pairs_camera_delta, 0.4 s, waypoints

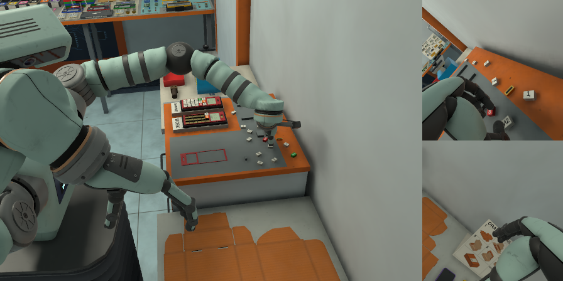R -77 99 471, 4 80 60, 100 -5 0, 81, tips 13 -10 103, 18 89 104, 3 90 105. L 187 1 1189, 9 80 60, -5 60 -80, 11, tips 15 -23 91, 15 -56 91, 6 -37 62. Base. Camera 1666, -4 -80 -60

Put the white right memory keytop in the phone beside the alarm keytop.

L: position x=+2 y=+17 z=+10 grip=+1 thumb thumb_x=+0 thumb_y=+0 thumb_z=+0 index index_x=+0 index_y=+0 index_z=+0 middle middle_x=+0 middle_y=+0 middle_z=+0 | base forward=+0 left=+0 turn_left=+0.0
